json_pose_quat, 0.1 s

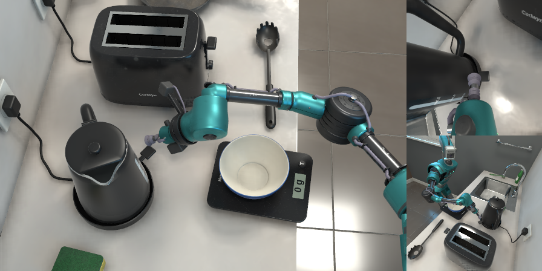R 634 -392 1002, 76 -7 -64, -39 -84 -38, 40. Camera 421 149 1988, 8 -49 -87, -99 -10 -4
{"arm": {"position": [0.634, -0.392, 1.002], "rotation": [0.092, -0.864, 0.271, -0.413], "gripper": 0.040}}

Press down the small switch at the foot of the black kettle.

{}
